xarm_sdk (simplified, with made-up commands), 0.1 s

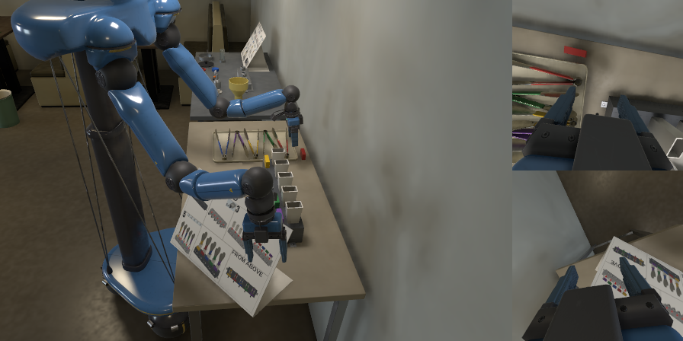R 592 -549 256, 18 -12 -98, -98 -1 -18, 79. L 627 261 147, 14 1 -99, 22 -97 2, 79. Base. Camera 623 -1194 992, -9 81 -58, 99 14 4
right.set_servo_cartesian([591.7, -549.4, 255.7, -169.8, -7.1, -90.6])
right.set_gripper_position(713)
left.set_servo_cartesian([626.7, 260.9, 146.8, 178.9, -7.9, 13.1])
left.set_gripper_position(715)
base.move(0.0, 0.0, 0.0)

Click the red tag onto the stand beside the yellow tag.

right.set_servo_cartesian([591.4, -549.7, 255.6, -169.8, -7.1, -90.6])
left.set_servo_cartesian([629.9, 272.9, 139.9, 180.0, -6.2, 12.3])
base.move(0.0, -0.1, 0.0)
